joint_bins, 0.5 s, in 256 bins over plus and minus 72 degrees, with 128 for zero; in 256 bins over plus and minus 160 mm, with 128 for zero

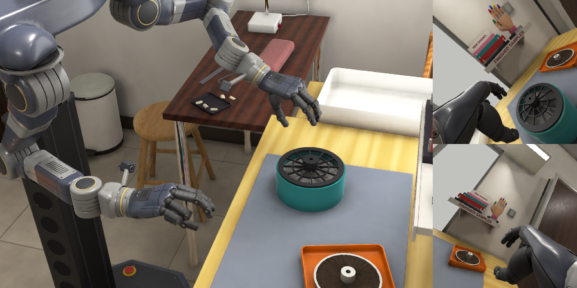R joints 17 -31 8 124 91 -28 -79, 426 -235 181, 81 14 -58, 59 -5 81, 50, tips 14 14 124, 24 79 126, 6 79 125, -10 40 66, -21 39 60. L joints 64 71 -104 118 10 -52 63, 522 174 177, 44 1 -90, -87 25 -42, 75, tips 15 -2 125, 23 -92 126, 6 -92 125, -10 -40 66, -22 -40 58. Torso joints 617. Base. Camera 818 -1032 972, -33 75 -57, 93 36 -6

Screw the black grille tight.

128 128 128 128 127 128 129 132 128 128 128 128 128 128 128 128 128 128 128 128 128 128 128 174 105 103 139 63 155 137 200 128 128 128 128 128 128 128 128 128 128 128 129 128 128 129 127 128 128 128
